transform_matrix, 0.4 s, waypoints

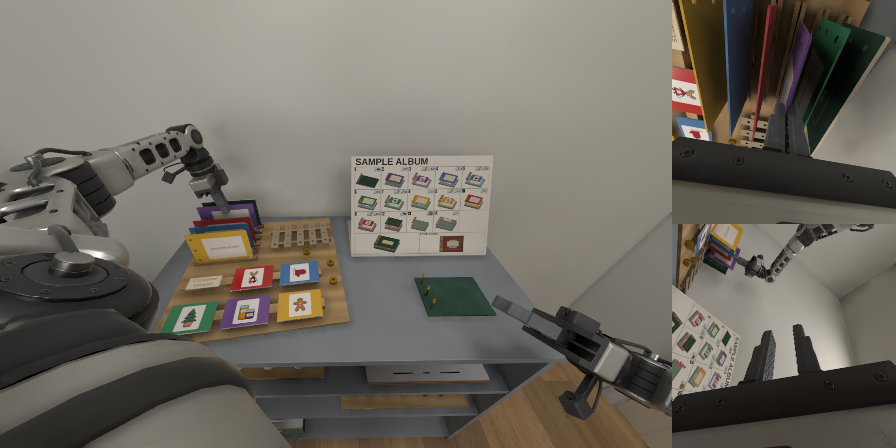R 446 -39 174, -23 93 30, -68 -38 63, 22. L 349 663 134, 12 -12 -99, 69 72 0, 1. Base. Camera 108 53 503, 63 49 -60, 62 -79 0
right matrix: -0.697 -0.679 -0.231 0.446 0.059 -0.375 0.925 -0.039 -0.715 0.631 0.302 0.174; gripper: 0.022
left matrix: -0.709 0.695 0.120 0.349 0.684 0.719 -0.119 0.663 -0.169 -0.002 -0.986 0.134; gripper: 0.001
base: 0.000 0.000 0.000

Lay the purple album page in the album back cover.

left matrix: -0.709 0.696 0.117 0.443 0.684 0.718 -0.130 0.563 -0.175 -0.012 -0.985 0.173; gripper: 0.000
